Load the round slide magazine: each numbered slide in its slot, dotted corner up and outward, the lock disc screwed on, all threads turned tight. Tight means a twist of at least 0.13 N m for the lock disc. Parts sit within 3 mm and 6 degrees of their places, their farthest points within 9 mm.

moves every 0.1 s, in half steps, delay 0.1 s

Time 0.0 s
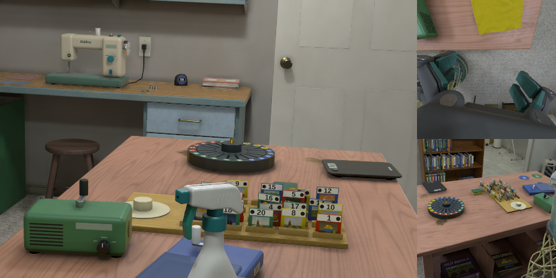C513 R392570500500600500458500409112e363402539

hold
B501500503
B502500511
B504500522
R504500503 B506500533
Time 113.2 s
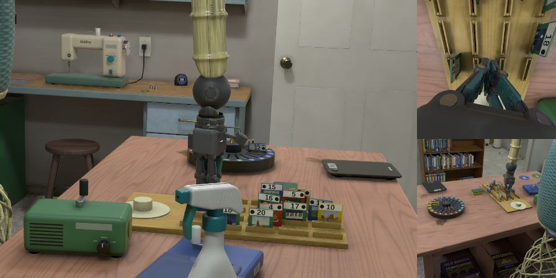C513 R504616620500600500460500408002e484440620

R500494500
R500480500
R498460502
R498432502
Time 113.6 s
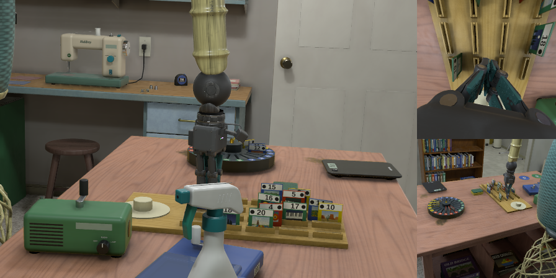C513 R504612620500600500460500408002e482436620

R505416519
R516418551
R527434583500502502500
R535458607
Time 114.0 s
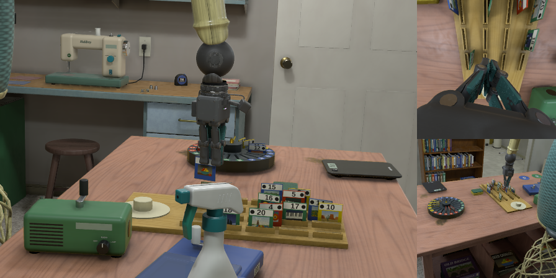C513 R507595630500600500460500409002e473422629

R539478620500502500500
R539490620
R539494622
R539498622
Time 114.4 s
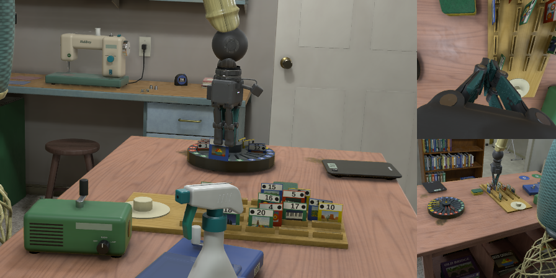C513 R515592656500600500459499409002e469423650

R539498622500502498500
R537500620
R539500620
R539500620502502500500
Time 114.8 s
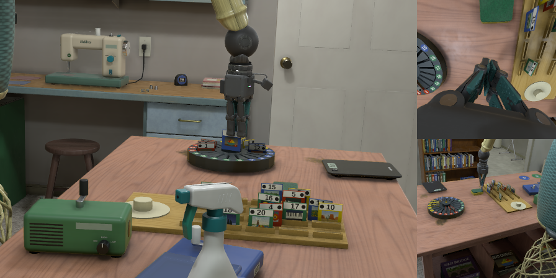C513 R524592682500600499458499409002e466430670

R539500620
R539500622
R537500620
R537502620500502498500
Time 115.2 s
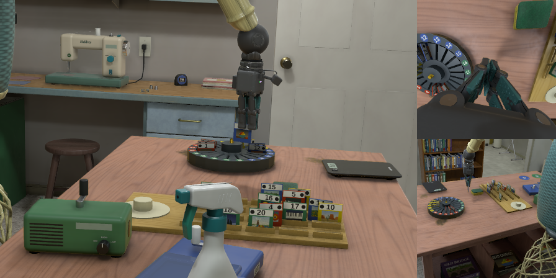C513 R532592709499600499457499410002e462440685

R539508620e498560546
R539514618502502498500e514566527
R537524607e516574525
R528538586e522576514
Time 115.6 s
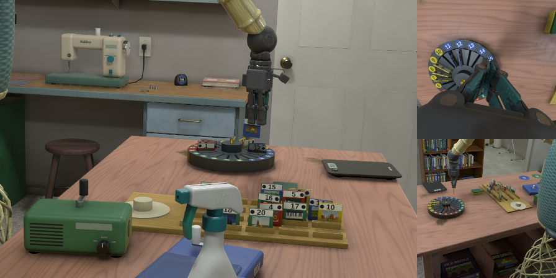C513 R541595735499600499456499410002e464455694

R519542558e524566504
R512536524e516544501
R504526503e508522499
Re504508501
